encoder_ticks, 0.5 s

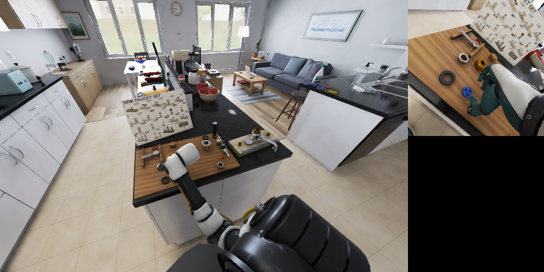R joints 11 3 117 -3 -91 9, 465 -257 53, 0 1 -100, 98 -18 0, 28, tips 16 17 107, 16 76 108, 6 44 74, -10 40 66, -22 40 59. Torso joints 419. Base. Head -42 38. Camera 58 -61 624, 58 -52 -63, -67 -74 0
2177,2077,3374,2008,1010,2154,28,16,17,107,16,76,108,6,44,74,-10,40,66,-22,40,59,419,0,0,2048,1570,2485

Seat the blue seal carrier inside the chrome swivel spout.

2146,2070,3329,1996,1086,2154,28,16,17,107,16,77,108,6,44,74,-10,40,67,-21,39,60,419,0,0,2048,1570,2485
